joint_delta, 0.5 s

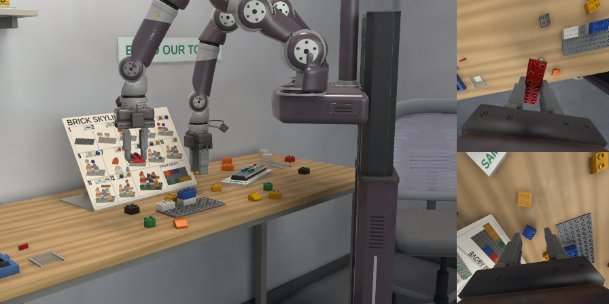R joints -18 41 44 83 0 12 -25, 403 -78 864, 0 0 -100, -68 73 0, 47. L joints 13 53 -6 103 0 29 109, 482 289 981, 0 0 -100, -85 -52 0, 31. Torso joints 823. Base. Camera -12 1624 1261, 18 -96 -19, -98 -18 -1

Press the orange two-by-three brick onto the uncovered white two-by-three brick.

R711488523537482452428500 L500500500501499500501469 B500500500
